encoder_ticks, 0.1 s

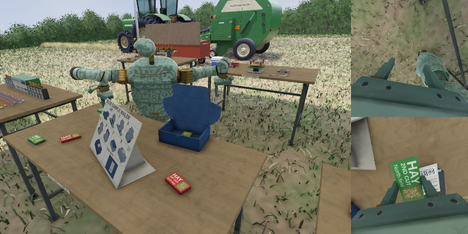R joints 130 60 -102 126 -113 111 62, 439 -254 144, 2 -2 -100, -55 -84 1, 57. L joints 109 129 -69 133 -128 139 -30, 218 502 164, -1 0 -100, 30 -95 0, 76. Torso joints 178. Base. Camera 1593 326 623, -90 -11 -42, -10 99 -4
3533,2735,890,3485,767,3313,2752,57,3288,3516,1262,3557,593,3625,1708,76,178,0,0,2048

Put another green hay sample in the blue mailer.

3481,2605,946,3481,793,3279,2888,55,3288,3516,1262,3556,593,3625,1707,76,178,0,0,2048
